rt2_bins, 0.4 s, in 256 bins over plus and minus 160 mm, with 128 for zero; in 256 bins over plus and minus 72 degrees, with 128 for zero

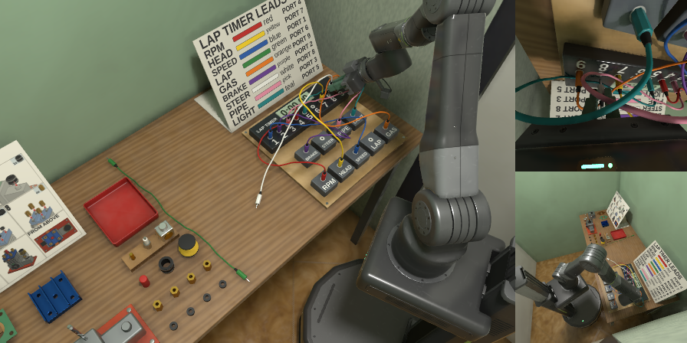R 453 -416 87, 67 -1 -74, 1 100 0, 11. Base. Camera 235 557 1042, 24 -50 -83, -89 -45 1

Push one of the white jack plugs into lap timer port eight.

0 128 128 119 128 128 128 254 128 128 128
